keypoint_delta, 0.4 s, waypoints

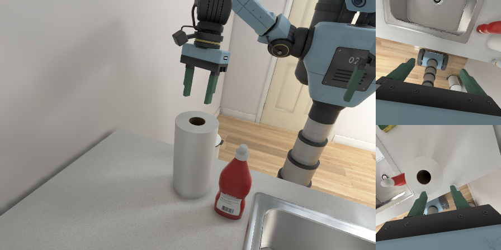R 39 230 521, -10 98 -14, -79 1 62, 58. L 430 178 426, 0 100 0, -92 0 39, 110. Camera 506, 3 53 85, 100 -6 0

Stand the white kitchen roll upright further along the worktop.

R483496477494498495497498498 L500500500
